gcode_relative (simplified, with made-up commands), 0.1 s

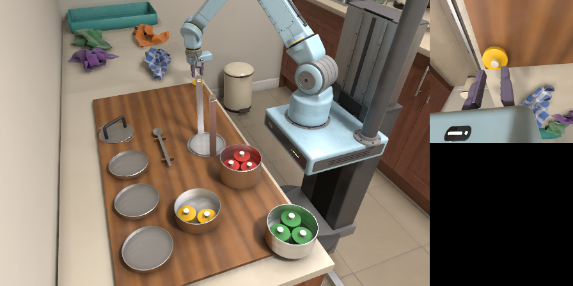R 377 -402 908, 0 0 -100, 99 13 0, 27. Base. Camera 730 831 1544, -27 -74 -62, -94 34 0

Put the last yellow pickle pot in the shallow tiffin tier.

G91 G1 X-1.3 Y-0.2 Z-4.0
